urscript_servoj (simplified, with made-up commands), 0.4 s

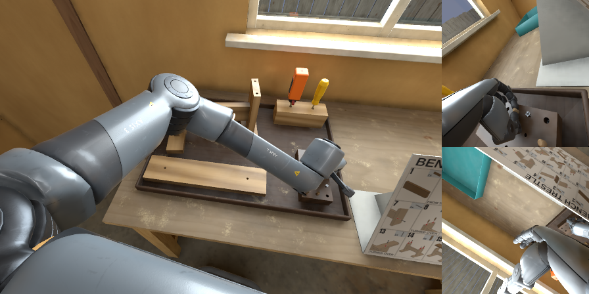R joints 89 115 -92 126 69 -35 -134, 616 -427 1239, 100 3 0, 0 0 -100, 90, tips 17 -7 124, 28 99 125, 6 100 124, -17 101 121. L joints 79 14 -101 87 36 -48 80, 510 -204 881, 1 0 -100, -80 60 -1, 0, tips 17 -37 107, 25 -55 108, 6 -44 68, -13 -40 60. Torso joints 712. Base. Camera 121 21 1458, 57 17 -80, 29 -96 0
right: servoj([1.5545, 2.0151, -1.5976, 2.1975, 1.1962, -0.6073, -2.3421])
right: rq_move(16)
right: set_thumb([0.017, -0.007, 0.124])
right: set_index([0.028, 0.099, 0.125])
right: set_middle([0.006, 0.100, 0.124])
right: set_ring([-0.017, 0.101, 0.121])
left: servoj([1.3803, 0.2501, -1.7557, 1.5186, 0.6308, -0.8316, 1.4020])
left: rq_move(255)
left: set_thumb([0.017, -0.037, 0.107])
left: set_index([0.025, -0.055, 0.108])
left: set_middle([0.006, -0.044, 0.068])
left: set_ring([-0.013, -0.040, 0.060])
set_torso([0.712])
set_base([0.000, 0.000, 0.0000])

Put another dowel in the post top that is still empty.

right: servoj([1.5546, 2.0160, -1.5974, 2.1986, 1.1960, -0.6075, -2.3418])
right: rq_move(15)
right: set_thumb([0.016, -0.007, 0.124])
right: set_index([0.029, 0.100, 0.125])
right: set_middle([0.006, 0.101, 0.125])
right: set_ring([-0.018, 0.100, 0.121])
left: servoj([1.3848, 0.2531, -1.7522, 1.5247, 0.6357, -0.8357, 1.4000])
left: set_thumb([0.018, -0.041, 0.105])
left: set_index([0.025, -0.050, 0.106])
left: set_middle([0.006, -0.045, 0.064])
left: set_ring([-0.013, -0.041, 0.058])
set_base([0.000, 0.000, -0.0002])
